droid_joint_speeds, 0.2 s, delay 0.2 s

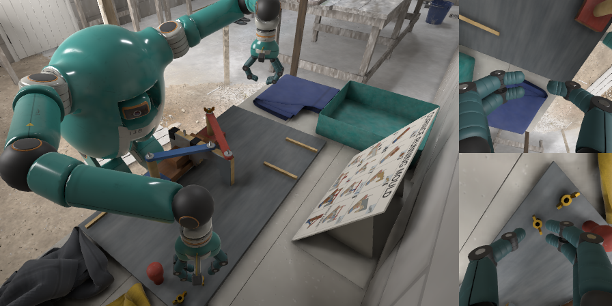R joints 114 60 -90 66 -78 83 -14, 635 -279 60, -2 -2 -100, -73 -69 3, 28, tips 0 -23 146, 12 22 146, -12 22 147. L joints 113 96 -65 117 -69 98 -109, 428 304 203, 0 -1 -100, -94 -35 1, 28, tips 0 24 129, 12 -22 131, -12 -22 131. Torso joints 376. Base. Camera 871 -473 686, -45 59 -67, 81 59 -2

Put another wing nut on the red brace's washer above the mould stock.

[-0.08, -0.03, -0.01, 0.00, -0.03, -0.08, 0.01, 0.77, 0.000, 0.000, 0.000, 0.000, 0.000, 0.000, 0.000, 0.000, 0.000, 0.00, 0.00, 0.00, 0.00, 0.00, 0.00, -0.01, 0.77, 0.000, 0.000, 0.000, 0.000, 0.000, 0.000, 0.000, 0.000, 0.000, 0.000, 0.000, 0.000, 0.00]
